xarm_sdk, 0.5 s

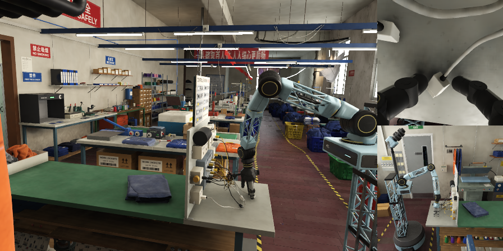R 540 -216 26, -17 -3 -98, 3 -100 3, 31, tips 0 -29 176, 30 115 165, 0 26 178, -30 113 166. Base. Camera 876 1412 702, 4 -99 -15, -100 -5 3
arm.set_servo_cartesian([540.3, -216.2, 26.2, 178.3, 9.8, 1.2])
arm.set_gripper_position(175)
arm.move_thumb(0.0, -28.6, 175.9)
arm.move_index(30.3, 114.9, 165.3)
arm.move_middle(0.0, 26.1, 178.2)
arm.move_ring(-30.3, 113.2, 166.1)
base.move(0.0, 0.0, 0.0)

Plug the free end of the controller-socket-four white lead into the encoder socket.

arm.set_servo_cartesian([539.9, -216.1, 54.9, 178.4, 9.8, 1.2])
arm.set_gripper_position(167)
arm.move_thumb(0.0, -28.0, 176.2)
arm.move_index(30.3, 123.9, 157.4)
arm.move_middle(0.0, 25.6, 178.6)
arm.move_ring(-30.3, 124.0, 157.4)
